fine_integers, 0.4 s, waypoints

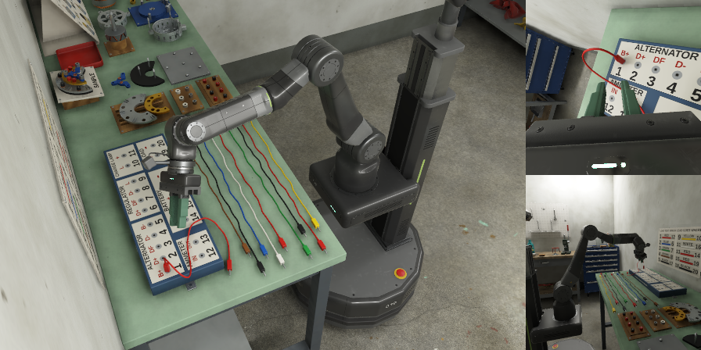R 707 169 137, 36 59 -72, 39 -80 -46, 22. Base. Camera 826 958 1146, -27 -62 -74, -91 42 -1
70666,16867,13723,-24530,-3754,-6353,2180,0,0,0

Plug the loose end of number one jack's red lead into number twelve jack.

68661,16709,14835,-24670,1669,-3606,2180,1,0,1
